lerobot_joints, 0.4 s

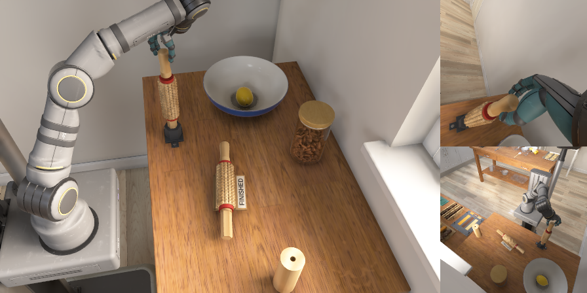R joints -60 32 -51 54 63 111 -96, 360 309 322, 0 0 -100, -60 80 0, 39, tips 13 14 104, 20 65 105, 5 65 106. Torso joints 574. Base. Camera 352 -532 924, 12 64 -76, 98 -18 1
{"j1.pos": -59.8, "j2.pos": 31.5, "j3.pos": -51.3, "j4.pos": 54.0, "j5.pos": 63.1, "j6.pos": 111.4, "j7.pos": -95.8, "grip.pos": 48, "thumb_x.pos": 12.7, "thumb_y.pos": 13.6, "thumb_z.pos": 104.3, "index_x.pos": 20.5, "index_y.pos": 64.9, "index_z.pos": 105.5, "middle_x.pos": 5.4, "middle_y.pos": 64.8, "middle_z.pos": 105.7, "t1.pos": 573.6, "forward.pos": 0.0, "left.pos": 0.0, "turn_left.pos": 0.0}

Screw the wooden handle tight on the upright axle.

{"j1.pos": -59.8, "j2.pos": 31.5, "j3.pos": -51.3, "j4.pos": 54.0, "j5.pos": 63.0, "j6.pos": 111.4, "j7.pos": -95.7, "grip.pos": 34, "thumb_x.pos": 12.7, "thumb_y.pos": 18.6, "thumb_z.pos": 104.3, "index_x.pos": 20.5, "index_y.pos": 58.5, "index_z.pos": 105.5, "middle_x.pos": 5.4, "middle_y.pos": 57.9, "middle_z.pos": 105.7, "t1.pos": 573.6, "forward.pos": 0.0, "left.pos": 0.1, "turn_left.pos": 0.0}
